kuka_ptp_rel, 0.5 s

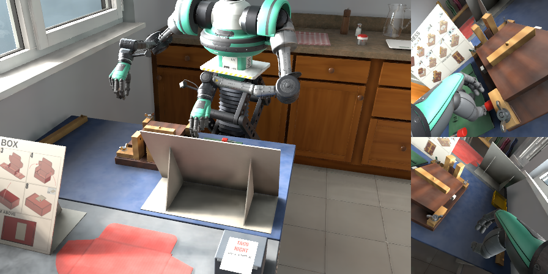R joints -18 49 18 129 50 -69 7, 398 -331 907, 0 0 -100, 98 20 0, 28, tips 15 25 125, 24 68 125, 6 68 125, -10 41 66, -21 39 60. L joints 38 29 -75 117 3 -96 88, 378 33 808, 0 0 -100, -97 -25 0, 30, tips 14 -24 124, 24 -70 126, 6 -69 126, -10 -40 66, -22 -39 59. Torso joints 292. Base. Camera 1609 799 1542, -76 -45 -46, -51 86 0

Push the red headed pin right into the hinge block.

L: PTP_REL {A1 0.06, A2 -0.22, A3 0.02, A4 -0.31, A5 0.02, A6 0.07, A7 -0.06}
L: GRIP(30.1)
L: SET_thumb({thumb_x 1.1, thumb_y -0.3, thumb_z -0.2})
